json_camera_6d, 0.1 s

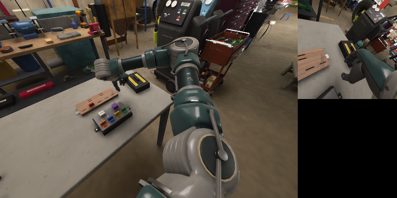R -174 -77 672, 2 64 77, 23 -75 62, 36, tips 14 21 124, 24 72 126, 6 72 125, -10 40 66, -21 39 59. Base. Camera 543, 0 -69 -72
{"arm": {"position": [-0.174, -0.077, 0.672], "rotation": [-0.973, -0.166, 0.159, 0.229, -0.750, 0.621], "gripper": 0.036, "thumb": [0.014, 0.021, 0.124], "index": [0.024, 0.072, 0.126], "middle": [0.006, 0.072, 0.125], "ring": [-0.010, 0.040, 0.066], "little": [-0.021, 0.039, 0.059]}, "base": [0.000, 0.000, 0.000]}

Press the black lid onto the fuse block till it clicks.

{"arm": {"position": [-0.165, -0.091, 0.686], "rotation": [-0.924, -0.278, 0.263, 0.382, -0.718, 0.582], "gripper": 0.036, "thumb": [0.015, 0.021, 0.124], "index": [0.024, 0.072, 0.126], "middle": [0.006, 0.072, 0.125], "ring": [-0.010, 0.041, 0.066], "little": [-0.021, 0.039, 0.058]}, "base": [0.000, 0.000, 0.000]}
